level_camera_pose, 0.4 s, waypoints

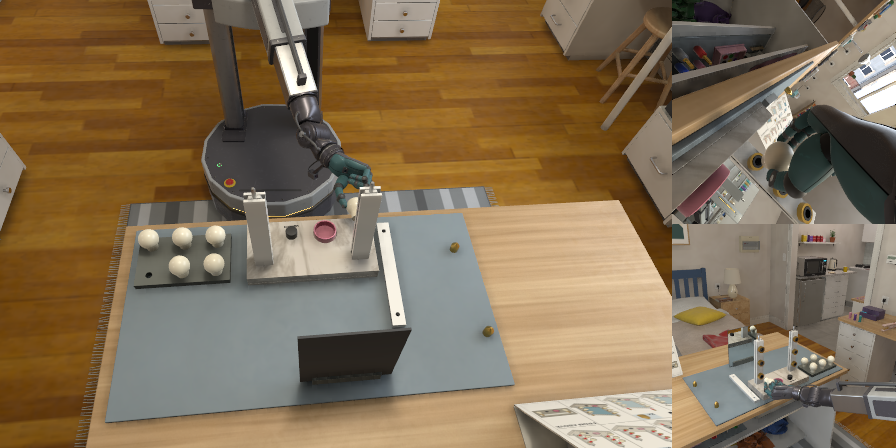R 92 883 653, 1 -7 -100, 99 17 -1, 36, tips 15 19 122, 23 72 123, 4 69 124, -8 29 64, -17 32 56. Base. Camera 973, 4 83 56, 100 -5 0
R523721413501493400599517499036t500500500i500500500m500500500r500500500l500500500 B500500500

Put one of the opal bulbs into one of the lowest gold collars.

R523721407504493400599517502022t500527492i499499500m501476490r500500499l501500501
